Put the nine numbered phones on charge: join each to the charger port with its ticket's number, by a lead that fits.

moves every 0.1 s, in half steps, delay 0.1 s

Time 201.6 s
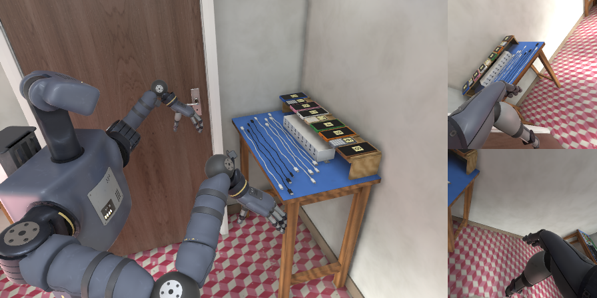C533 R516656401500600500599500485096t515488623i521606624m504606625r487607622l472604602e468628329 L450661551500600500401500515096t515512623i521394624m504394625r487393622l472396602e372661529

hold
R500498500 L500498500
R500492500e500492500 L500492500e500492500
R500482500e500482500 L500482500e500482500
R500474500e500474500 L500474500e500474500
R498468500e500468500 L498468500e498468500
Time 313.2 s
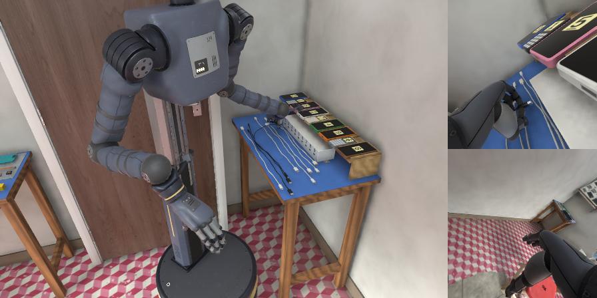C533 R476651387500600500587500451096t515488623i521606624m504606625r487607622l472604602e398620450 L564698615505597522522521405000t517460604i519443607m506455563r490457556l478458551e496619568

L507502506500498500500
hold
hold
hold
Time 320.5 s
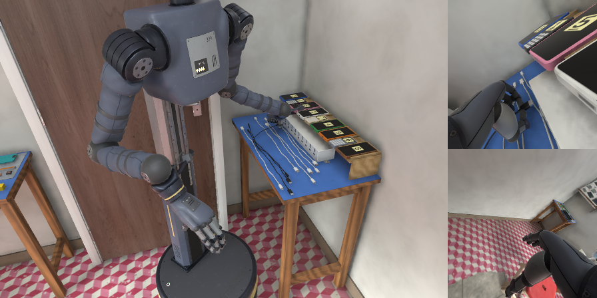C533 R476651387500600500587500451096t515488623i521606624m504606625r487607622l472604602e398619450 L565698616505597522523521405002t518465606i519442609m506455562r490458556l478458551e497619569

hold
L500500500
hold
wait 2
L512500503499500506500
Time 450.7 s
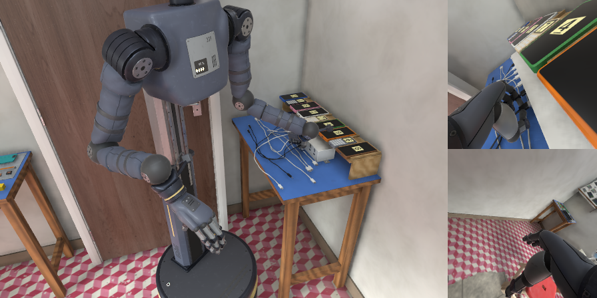C533 R477651387500600500587500451096t515488623i521606624m504606625r487607622l472604602e398620449 L583698558501599517518516403002t518465606i518442608m507455563r490457556l478458551e516627549

L506498501500494502500
L506498501500492500500
L508500502500490498500
L510500502500490500500
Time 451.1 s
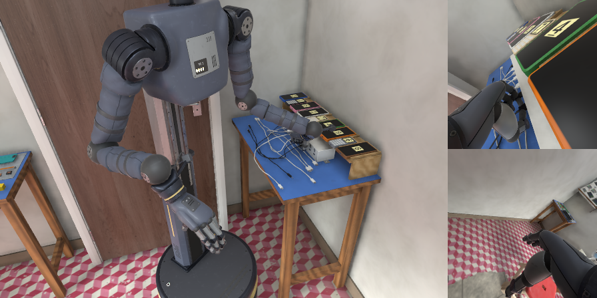C533 R476651387500600500587500451096t515488623i521606624m504606625r487607622l472604602e398620449 L584698559499599516522516404002t517465605i518442608m507455563r490457556l478458551e518627547

L510500502500490500500
L512500503500492500500
L510500502
Lt504486493i504517488
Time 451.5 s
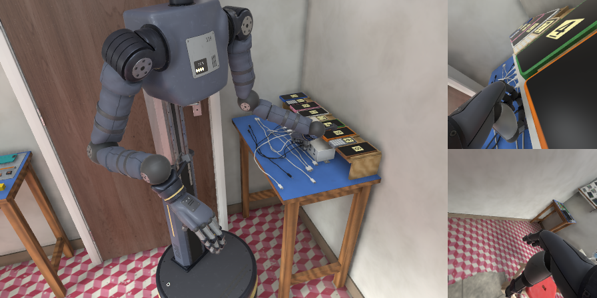C533 R476651387500600500587500451096t515488623i521606624m504606625r487607622l472604602e398620449 L584698559498599516528516405001t516465605i518441609m507455563r490457556l478458551e520627546

hold
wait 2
L504500501t503488495i503515491
L500500500t501495498i501507497
L498500500t500501500i500499500
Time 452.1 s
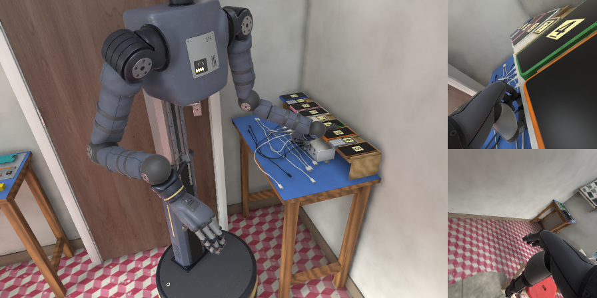C533 R476651387500600500587500451096t515488623i521606624m504606625r487607622l472604602e398620449 L584698559498599517528517405002t516465605i518442609m507455563r490457556l478458551e520627546

L498502500500500498500t500502500i500498500
L488504497499502494500t500503500i500497500
L480504496496504489500t500504501i500497499
L482502496493504484500t500502500i499497500
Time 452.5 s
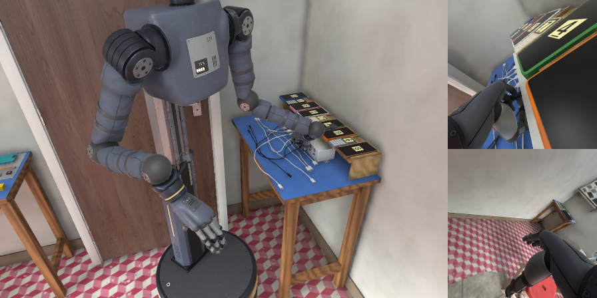C533 R477651387500600500587500451096t515488623i521606624m504606625r487607622l472604602e398620449 L583699558501599516528515405006t516468606i518439609m507455563r490457556l478458551e515627547

L488500497494506480500i499497499m500501504r500500503l500501502
L492502498494506480500t501500500m500502507r500501504l501503503e464494531
L494502499494506482500t502501500i500499499m500502507r500502507l500502505e474490541
L498500502496504489500m500500506
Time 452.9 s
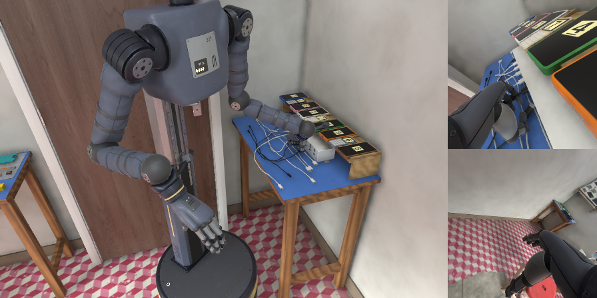C533 R476651387500600500587500451096t515488623i521606624m504606625r487607622l472604602e398620449 L581699557513598512526508404008t516469606i517436608m507456567r490458559l478460553e509627550

L498500502499502496500m500499504r500499503l500500502
Lr500500502l501500502
L500500498m500500502r500500502
L500502498500498502500i500501500r500501502l500500502
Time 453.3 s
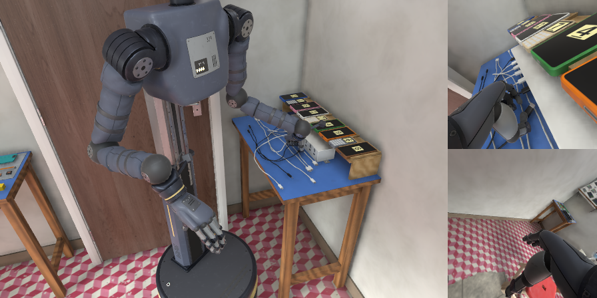C533 R477651387500600500587500451096t515488623i521606624m504606625r487607622l472604602e398620449 L581699558519598510524505403009t517470606i518435608m507456573r490459564l478461557e507626554

L502506500498490508500l500500502
L504508501497482516500
L506510499496478520500
L505512497495478521500
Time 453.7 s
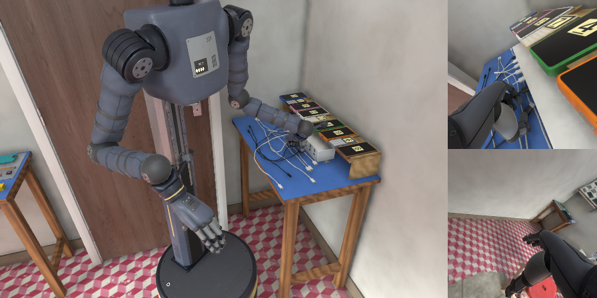C533 R476651387500600500587500451096t515488623i521606624m504606625r487607622l472604602e398620449 L581700557511599510532506405009t517470606i518436608m507457574r490460566l478461560e513627550

L504516499494482519500t500500501
L502520498493486515500i500499501
L501514494496490507500
L501508486
